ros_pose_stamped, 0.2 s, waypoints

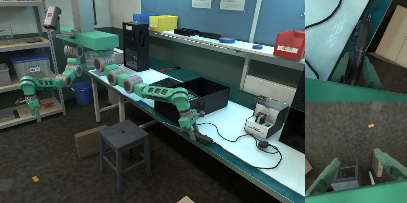R 470 77 693, 0 0 -100, 0 -100 0, 104. L -45 1017 770, -19 38 -91, 98 14 -15, 35. Base. Camera 799 1557 1454, -62 -65 -44, -72 69 1
right_pose: {position: {x: 0.4701, y: 0.0769, z: 0.6929}, orientation: {x: 1.000, y: 0.000, z: 0.000, w: 0.000}}
right_gripper: {position: 0.1040}
left_pose: {position: {x: -0.0446, y: 1.0172, z: 0.7695}, orientation: {x: -0.651, y: -0.728, z: -0.078, w: 0.203}}
left_gripper: {position: 0.0355}
base: {forward: 0.0000, left: 0.0000, turn_left: 0.000}

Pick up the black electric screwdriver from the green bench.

right_pose: {position: {x: 0.4700, y: 0.0775, z: 0.6929}, orientation: {x: 1.000, y: 0.000, z: 0.000, w: 0.000}}
left_pose: {position: {x: -0.0448, y: 1.0179, z: 0.7712}, orientation: {x: -0.650, y: -0.728, z: -0.079, w: 0.205}}
left_gripper: {position: 0.0261}
base: {forward: -0.0001, left: 0.0000, turn_left: 0.000}
